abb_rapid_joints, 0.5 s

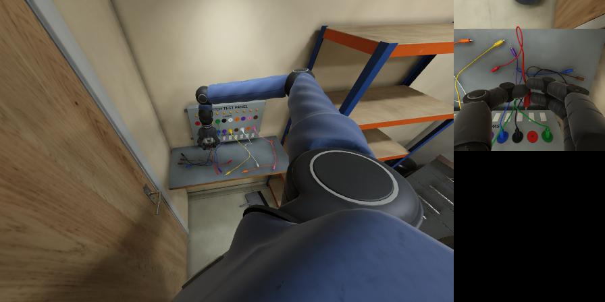R joints 80 63 -93 103 -78 -9 77, 700 -471 197, 3 0 -100, 61 79 2, 0, tips 0 -13 159, 15 4 159, -15 12 161. Torso joints 913. Base. Head -44 46. Camera 114 -65 908, 49 -48 -73, -70 -72 0
MoveAbsJ [79.9,63.0,-93.3,103.0,-77.7,-8.8,77.2], vmax, fine, tool0;
g_MoveTo 0.0;
Set_thumb [0.0,-12.7,158.7];
Set_index [15.2,3.6,159.0];
Set_middle [-15.2,11.9,161.5];
Set_torso [912.6];
Set_base [0.0,0.0,0.0];
Set_head [-44.2,46.3];

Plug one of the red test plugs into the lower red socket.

MoveAbsJ [81.7,57.6,-97.3,85.8,-73.2,-4.9,62.4], vmax, fine, tool0;
Set_thumb [0.0,5.4,146.7];
Set_index [15.2,-7.4,151.0];
Set_middle [-15.2,-6.1,150.5];
